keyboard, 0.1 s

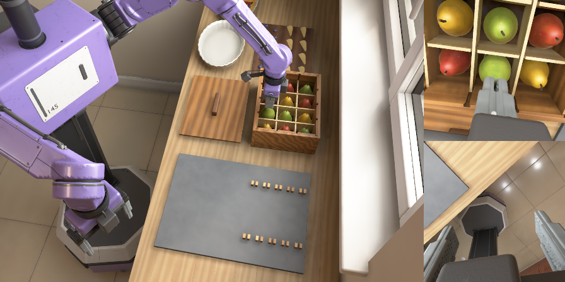R -221 806 326, 0 100 0, -66 0 -75, 94. L 183 1095 886, 0 100 0, -20 0 -98, 3. Base. Camera 1205, -1 83 56, 100 1 0

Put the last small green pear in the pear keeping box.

L> f4 z3
